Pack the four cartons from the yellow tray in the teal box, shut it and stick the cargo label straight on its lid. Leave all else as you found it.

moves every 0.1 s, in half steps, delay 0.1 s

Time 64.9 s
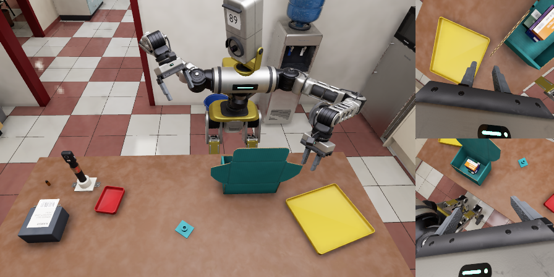C546 R476648453543582462433500426110e431634535 L604692396490595472451520585036e660660459

B491500500
B476500500
B461500500
B450500500
B448500499
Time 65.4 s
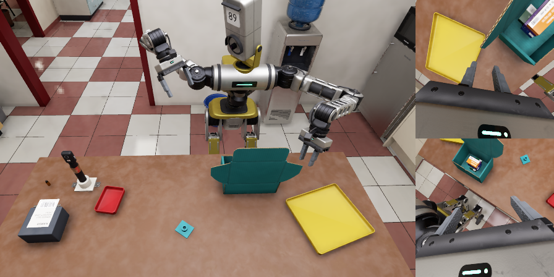C546 R475648461543582462433500426110e431634544 L603692405490595472451520585036e660660468

B452500499
B464500500
B480500500
hold
hold
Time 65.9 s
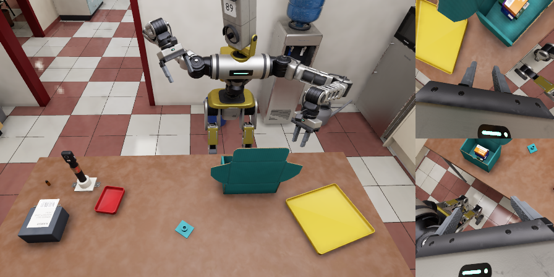C546 R474648485542582461433499426110e429634567 L602692427490595471451520585036e658660489

hold
L499500502
hold
hold
hold
hold
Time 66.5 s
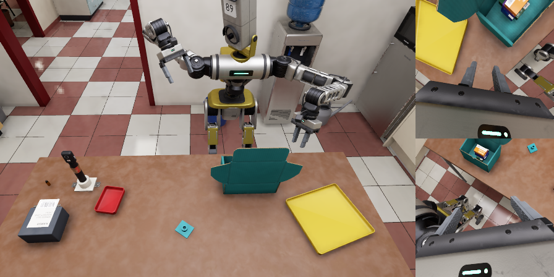C546 R474648483542582461433500426110e429634566 L602692426490595472451520585036e658660489

R497500496
R493502492498498499500e490508488
R489502487498496499500e481516481
R484504483496494498500e477520474
R482506475496494500500e472524463
R480508469496492500500e467530455
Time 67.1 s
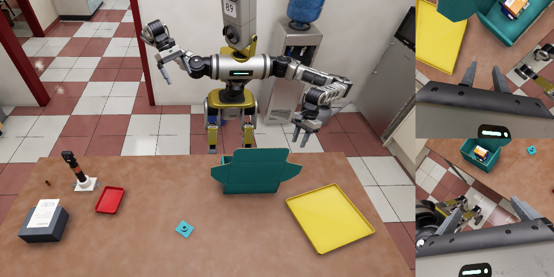C546 R471648480544581461436499424110e424638560 L602692426490595471451520585036e658660489

R479510462496490498500e467530446
R479514455497490501500e464538436
R481520447497490501500e467540426
R484524440496488503500e471540421
R492526434498488504500e476540413
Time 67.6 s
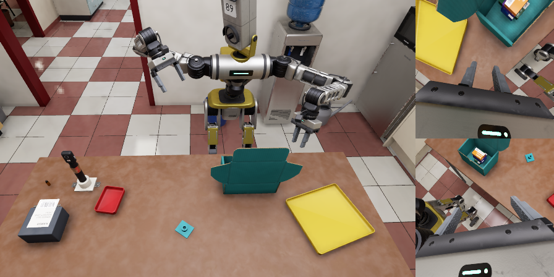C546 R466652470548580463442497419110e417646547 L602692426490595472451520585036e658660489

R499528429497488505500e483538405
R505532426499488506500e490538400
R513534423500486509500e500534398
R523536422501486512500e510532392
R533534425500486513500e515526395
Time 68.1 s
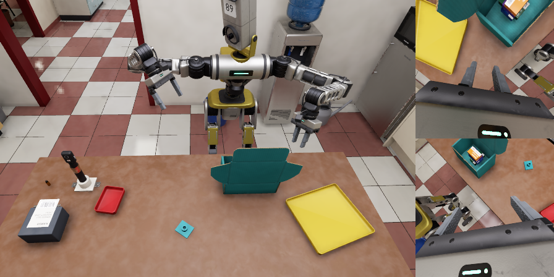C546 R467661449548582469454493411110e414658515 L602692426490595471451520585036e658660489

R540532428499486515500e524520399
R545530431499488515500e531512408 Le501500498
R550528436498488517500e535508412
R551524443498488517500
R549520451498488517500
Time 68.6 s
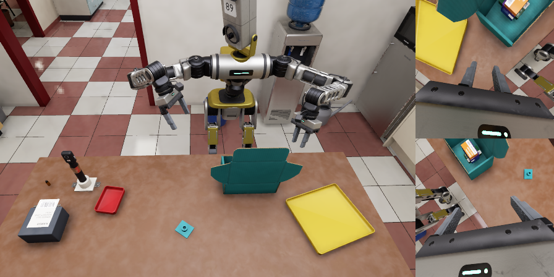C546 R477668432540588474466488407110e421661494 L602692426490595472451520585036e658660489

R548516457498490517500
R544514464496492516500
R540512471495494513500
R533508477496494512500
R525506484497496510500
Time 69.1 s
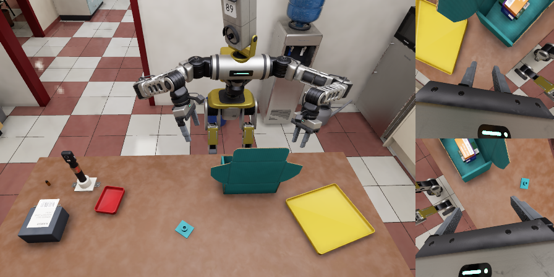C546 R490673420528593475477481405110e433661476 L602692426490595471451520585036e658660489

R517502489499498506500
R509502496499498502500
hold
R500500500
hold
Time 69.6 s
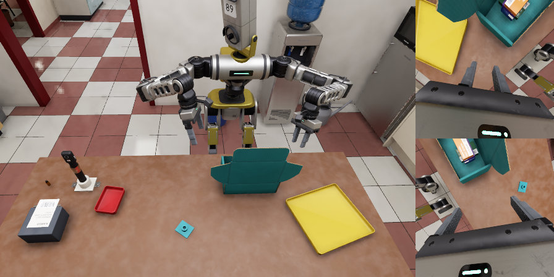C546 R493674418525593474480479404110e435661474 L602692426490595472451520585036e658660489

hold
R509506482499496502500 L498492487498506499500
R520510463497492501473 L493482471499512497500
R534512436496488503500 L486470450498520495500
R544510417494484506460 L481458433498528492500
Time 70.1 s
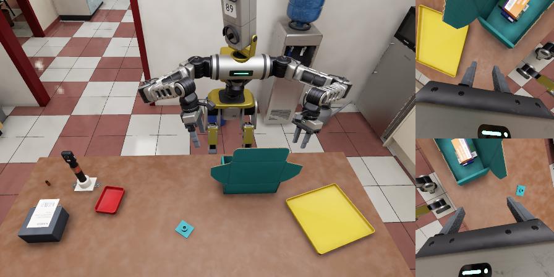C546 R497675411526593474486477404083e440661470 L600689420489595472459522588036e655659484

R550510409497480514460 L481448424498532492500
R550512414498480521481 L485448422498532492500
R538514432499486520500 L486462420498532492500
R524514454499490515500 L485478422499532493500
R510510476 L485496435500524496500
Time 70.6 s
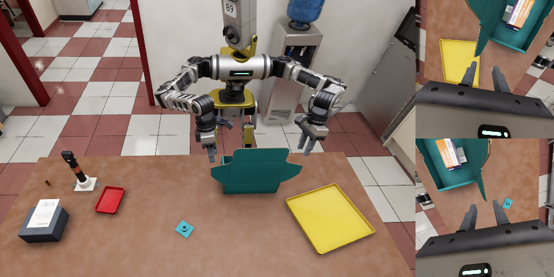C546 R508678391516596477503476403036e461655458 L596678400488596475488524596036e638652471

R505504491 L489508456499516497500
L496508478
L499502493498502499500
hold
hold
hold
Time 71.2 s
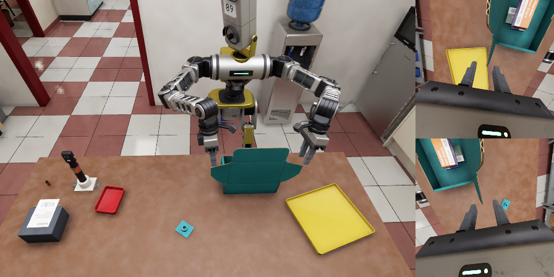C546 R509679390515596476504475403036e463655457 L594679394487596475496524597036e632651468

R500500500502500501500
R501500498 L498500499
L499500497
hold
L500500500
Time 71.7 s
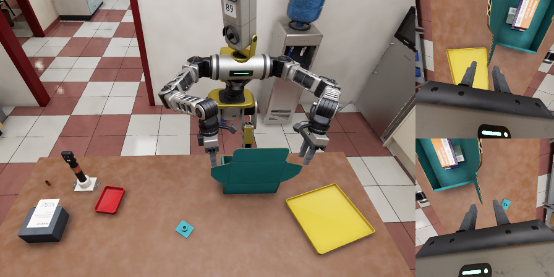C546 R509679390514596477504476403036e463655457 L594679393487596475496525597036e632651467

hold
R500502500 L500502500502500501500
R501510503506500501500 L499510502509500500500
R503520504513500500500 L497520505515500501500
R504532505521500500500 L495532509520500501500
R506540506524500501500 L493542510524500501500
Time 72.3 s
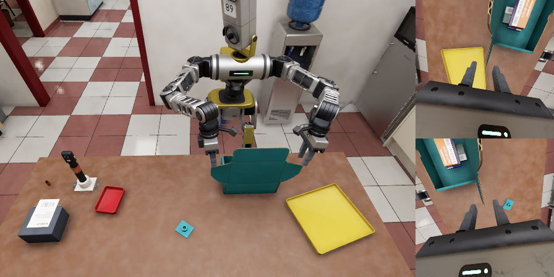C546 R509683390514598486504485401036e467655456 L594683394486598484495515599036e629651466

R506538506520500501500 L494538506521500500500
R503528504511500501500 L496528503512500499500
R501514503504500500500 L499512502
L499504502
L500500500
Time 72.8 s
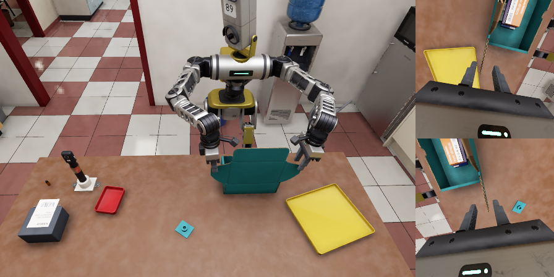C546 R510689391514599496504495400036e471657455 L593689395486599494495505600036e624653464

R500500500500500500464 L500500500500500500464
hold
hold
hold
hold
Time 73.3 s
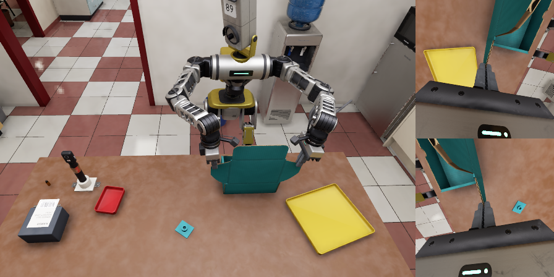C546 R510689391514599496504495400002e471657455 L593689395486599494495505600002e624653464

R501500503500506500500 L499500502500494500500
R501500507500514500500 L499500506499486502500
R501500512498524499500 L498500512499476502500
R501500516499532497500 L496500516501468503500
R504500518501536498500 L495500518501464503500
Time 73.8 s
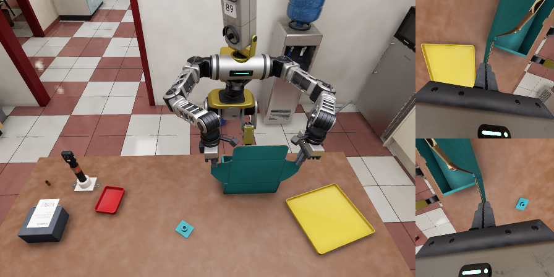C546 R510689394514599493488494401002e467658456 L592689398487599492479505598002e628654465

R504500518501538498500 L494502520501464503500
R506500519501538498500 L492502519501464503500
R507500517501538498500 L491500518501462503500
R508502515501538498500 L490500515501462503500
R509502516499538497500 L490500515501464503500
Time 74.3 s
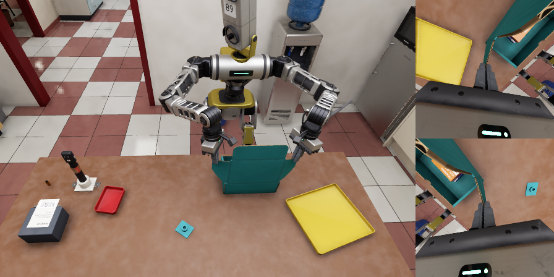C546 R512689398512599489455495411002e462660457 L591689402488599488447504585002e633656468

R509500516499536497500 L488502514501464503500
R512500516501536498500 L488500514501462503500
R513500514501536498500 L486500513501462503500
R513502514499536497500 L486502513499464502500
R514502516499536497500 L485502515498464504500
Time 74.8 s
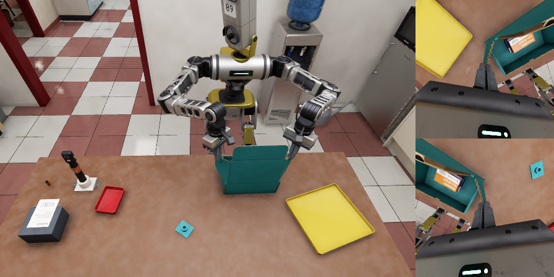C546 R515690402509598484428496431002e461662458 L587689406492598484422504562002e635656469

R514502516497538496500 L484502514496464503500
R515502515497538496500 L484502514496464503500
R516502513495536497500 L482504513496464503500
R517504511495536497500e500494500 L483504511495464504500
R517504511496536495500e500492500 L481504510495464504500
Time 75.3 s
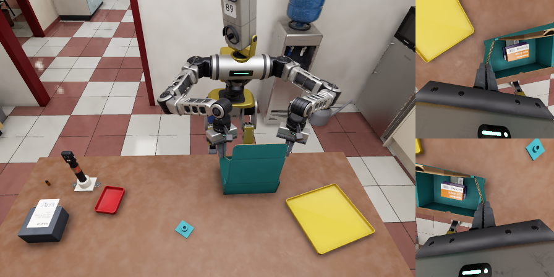C546 R518690406506598479410496457002e461663458 L583690409496598478407504536002e636657469

R517506516491534495500 L482506513491466504500
R516510517487532495500 L483510516486466504500
R517510518483532493500 L482510517484468505500
R516512517484532492500 L483512516483470507500
R513516518481528492500 L484516517482472509500
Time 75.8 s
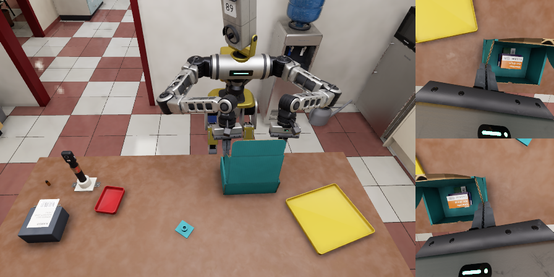C546 R523693410502594465401498490002e460665458 L578692413501593464400501502002e637659470

R510518519479522493500 L488518518478476507500
R507524522473512495500 L493524521473486504500
R500530525468504497500 L498530526468496501500
R499532524464502499500 L500534525465500497500
R497534523464502499500 L499534524464500499500e520522517
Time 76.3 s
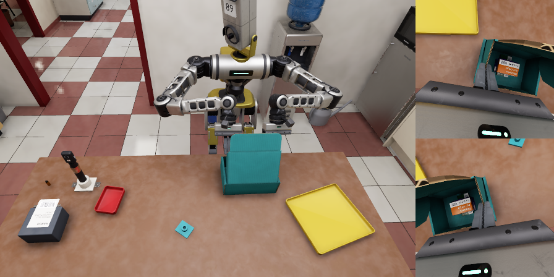C546 R524698416502582443400502500002e456669461 L576698419503582443400498491002e641663473

R499536520464500499500 L499536520466500500500
R498536517464500499500 L500538518466500500500
R500538513464500499500e489526512 L499538515464500499500
R502536513465500497500e499486497 L495538513467500498500e498526504
R510528512474498498500e515432476 L484530514474502502500e483464482
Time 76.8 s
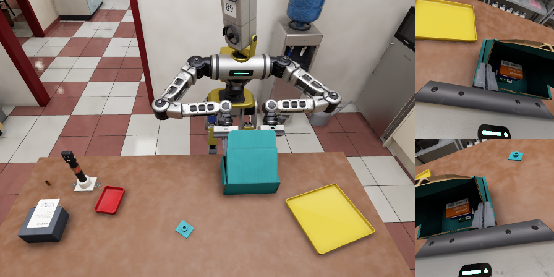C546 R524709421503556417400503499002e451676465 L576709424505556417400496492002e645673477

R507518508485498499500e529394468 L491520509484502501500e466396462
R499508502493498501500e528410477 L501510503492502498500e469390470
R498502499e516454491 L505504498e482440488
Re506486497
hold
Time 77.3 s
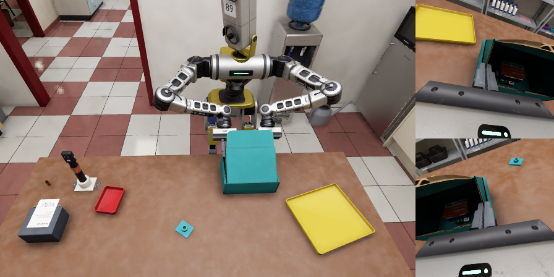C546 R524712422503549413400504498002e455660460 L576711425504548413400496493002e639655471

hold
hold
R500500500500500500520
hold
hold
hold
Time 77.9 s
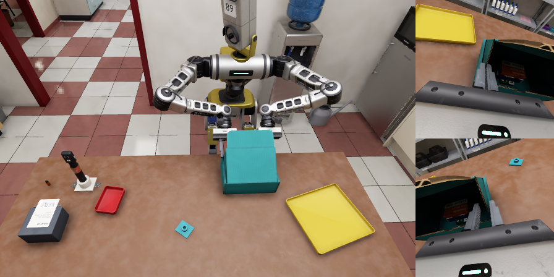C546 R524712422503549413400504498022e455660460 L576711425505548413400496493002e639655471

R500500500
R501494512504500500500
R494486524509500500500
R471476530516496504500
R446470530522488505500
R424464523526484507500
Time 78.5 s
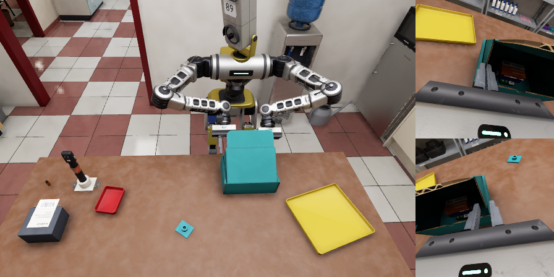C546 R520708427504556417400502496022e446655466 L576711425504548413400496493002e639655471

R419458516528484508500e397450597
R445440514531490505500
R475426514534498504500
R495418513536502505500
R508418515537504504507
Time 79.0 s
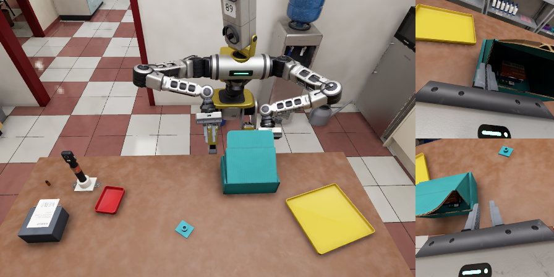C546 R506695431508575434401500488022e431644481 L576711424505548413400496492002e639656471

R533424515537506504500e546436477
R561438514534506504512
R587462510525504504500
R603484507517504502511
R607496503511504501500
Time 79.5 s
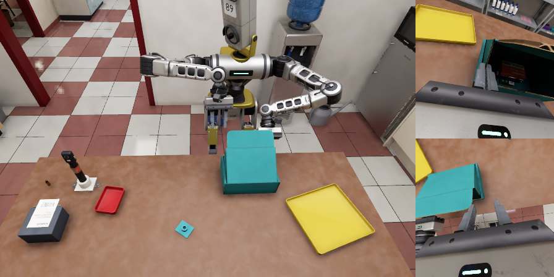C546 R517677435503591459400500492041e445629474 L576711424505548413400496492002e639655471

R608500501509504500511
R611502500509504500500e608482467
R604506501509504500505
R580516502505502498500
R554528501503500499500
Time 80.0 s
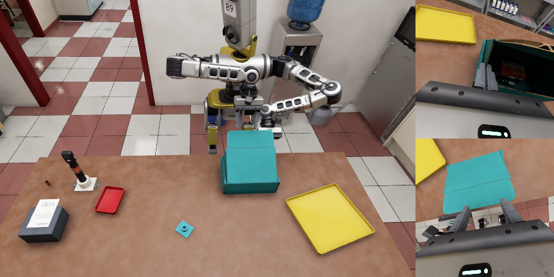C546 R549677435501595468400499496068e478624462 L576711424505548413400496492002e639655471

R525530500501500498500
R509524500 L500502500502500501520
R499514502
R498506499500500500500
hold
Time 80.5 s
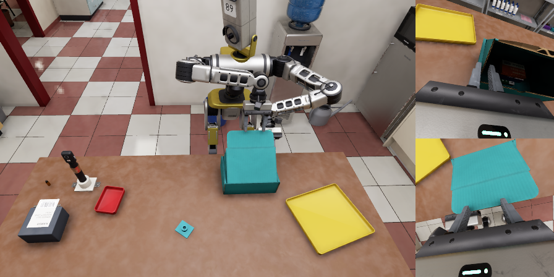C546 R554683436502595469400500496068e481627461 L576712425505549413400496492022e639655471

L501498503
L501492512503500499500
L505486521507502499500
L522478523514508499500
L544470519520516497500
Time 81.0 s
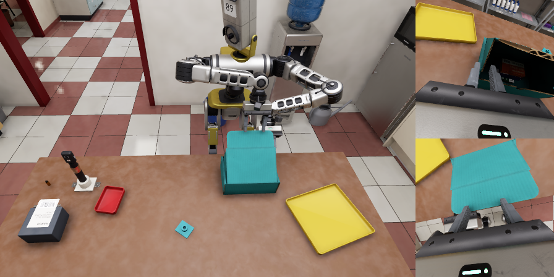C546 R554683436501595469400500496068e481627461 L577710428504552415400496494022e644652474

L562468506521522495500
R499504502 L566472490516528495512e585468604
R500516509 L550478479511532497500
R499532520 L526484473505534498513
R498552529 L503492468503536499500
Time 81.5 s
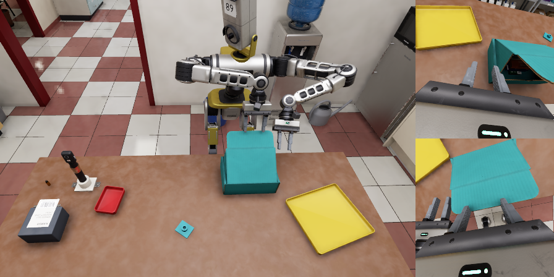C546 R553685437501595469400500496068e481627460 L591702426487564424401500517046e662646497

R497568535 L488496462502536501515
R498580533 L472502458501534503500
R498584529 L455508453500534504516
R498584521 L439516449502534505500
R499578515 L429520446503534506516e452498436
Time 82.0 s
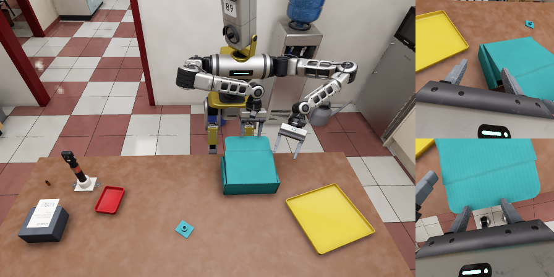C546 R553704445501595469400500496068e483635457 L584703415462564433412497547078e658644491

R501560507e514522491 L427522450503532506500e450504440
R501540503 L432520453503530506515e450514442
R499522502 L432520453502530508500e455546444
R499510502 L430524452501530507500e459578449
L448532466500524504500
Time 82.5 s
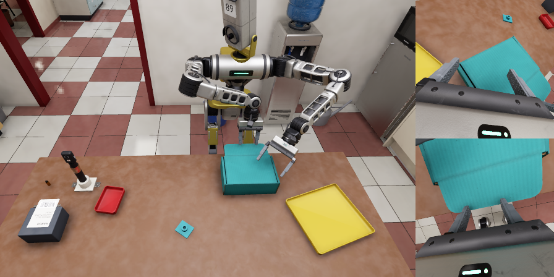C546 R553716447501595469400500496068e485639456 L565708402441563449429490570109e645652476

L470538484495514502500
L488534496493504501500
L497526501495500502500
L500516500497500501500
hold
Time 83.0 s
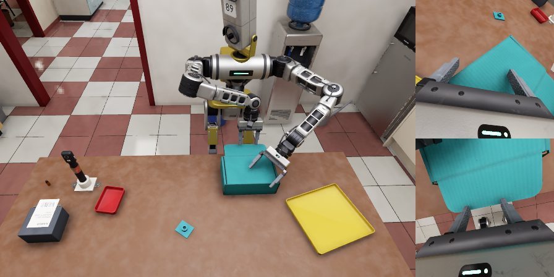C546 R553716447501595469400500496068e485639456 L560716398435559452436492576109e643660473

R501502498
hold
hold
hold
R500510496497500501500
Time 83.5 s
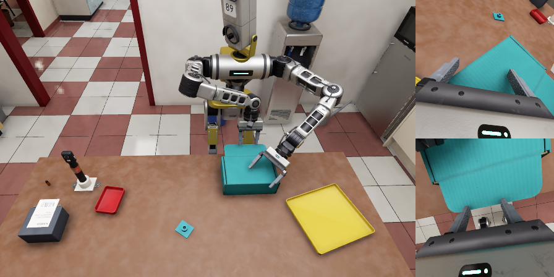C546 R553716447501595469400500496068e485639456 L560716398435559452436492576109e643661474

R498522490
R498540483496500500500
R496554478496500500500
R498562483
R498562487
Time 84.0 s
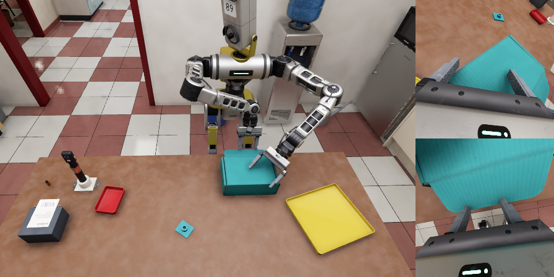C546 R553726443502594466400500495068e487645454 L560715398435559452436492576109e643661474

R497552496500500500500
R498538499
R499516497 L502510501506500497500
R500496491 L501506503515500497500
R499482488 L501502503526500498500
